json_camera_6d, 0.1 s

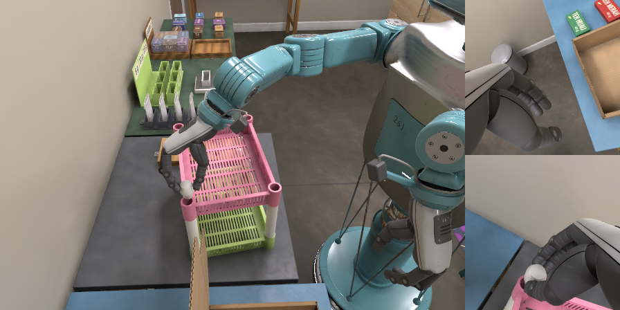R -92 58 635, 2 92 40, -100 2 1, 21, tips 15 28 124, 22 64 126, 4 64 125. L 252 170 525, -24 50 83, -32 -85 42, 28, tips 15 -26 124, 22 -68 125, 4 -69 125. Base. Camera 742, -1 -74 -68
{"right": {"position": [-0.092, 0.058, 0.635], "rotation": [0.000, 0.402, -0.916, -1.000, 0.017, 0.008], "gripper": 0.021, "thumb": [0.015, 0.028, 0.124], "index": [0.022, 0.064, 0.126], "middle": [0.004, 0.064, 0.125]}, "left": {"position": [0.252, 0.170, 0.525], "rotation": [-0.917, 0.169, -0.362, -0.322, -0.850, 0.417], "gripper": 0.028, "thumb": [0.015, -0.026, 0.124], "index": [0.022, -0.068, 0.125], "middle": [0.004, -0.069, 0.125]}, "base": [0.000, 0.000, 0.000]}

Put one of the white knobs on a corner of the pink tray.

{"right": {"position": [-0.094, 0.062, 0.633], "rotation": [0.000, 0.398, -0.917, -1.000, 0.013, 0.005], "gripper": 0.007, "thumb": [0.017, 0.045, 0.119], "index": [0.021, 0.050, 0.122], "middle": [0.004, 0.059, 0.123]}, "left": {"position": [0.252, 0.170, 0.526], "rotation": [-0.917, 0.169, -0.362, -0.321, -0.850, 0.417], "gripper": 0.028, "thumb": [0.016, -0.026, 0.124], "index": [0.022, -0.069, 0.125], "middle": [0.004, -0.069, 0.125]}, "base": [0.000, 0.000, 0.000]}
